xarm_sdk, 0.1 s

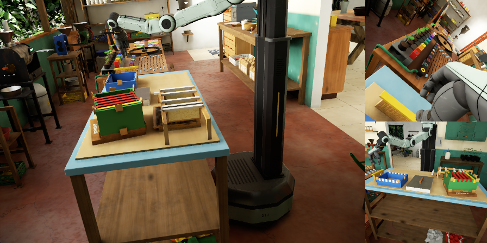R 748 -383 1049, -13 0 -99, -1 -100 0, 28, tips 19 33 149, 31 80 150, 8 80 150, -13 48 80. Base. Camera 557 1644 1403, -7 -91 -40, -99 12 -8
arm.set_servo_cartesian([748.0, -382.7, 1049.2, -180.0, 7.3, -0.6])
arm.set_gripper_position(206)
arm.move_thumb(19.1, 32.9, 148.7)
arm.move_index(30.6, 79.6, 149.6)
arm.move_middle(8.4, 80.1, 149.8)
arm.move_ring(-13.4, 48.1, 79.6)
base.move(0.0, 0.0, 0.0)

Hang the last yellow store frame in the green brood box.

arm.set_servo_cartesian([748.1, -382.8, 1031.8, -179.9, 7.2, -0.5])
arm.set_gripper_position(204)
arm.move_thumb(19.3, 33.1, 148.7)
arm.move_middle(8.4, 79.6, 149.8)
arm.move_ring(-13.4, 48.1, 79.7)
